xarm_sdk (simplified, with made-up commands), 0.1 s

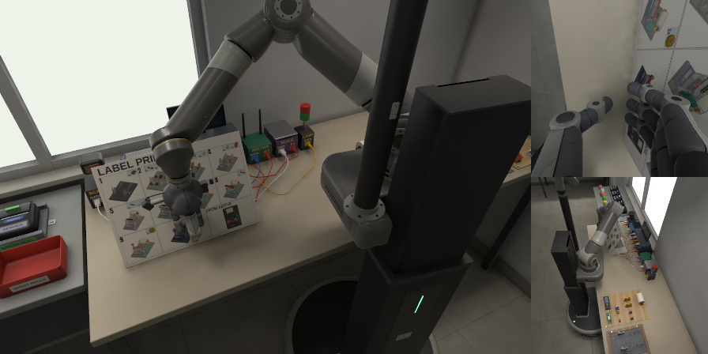R 148 547 105, 0 -1 -100, 98 18 0, 22, tips 0 -24 176, 30 21 179, 0 22 178, -30 21 178. Base. Camera -541 495 816, 76 -18 -63, -25 -97 -2
arm.set_servo_cartesian([147.5, 547.0, 104.7, 179.9, 0.4, 100.4])
arm.set_gripper_position(123)
arm.move_thumb(0.0, -23.6, 175.7)
arm.move_index(30.3, 21.4, 178.5)
arm.move_middle(0.0, 21.7, 178.4)
arm.move_ring(-30.3, 21.5, 178.2)
base.move(0.0, 0.0, 0.0)

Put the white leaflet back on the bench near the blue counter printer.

arm.set_servo_cartesian([158.3, 548.6, 87.4, 179.8, 0.0, 100.4])
arm.move_thumb(0.0, -24.1, 175.9)
arm.move_index(30.3, 21.4, 178.7)
arm.move_middle(0.0, 21.4, 178.6)
arm.move_ring(-30.3, 21.4, 178.2)
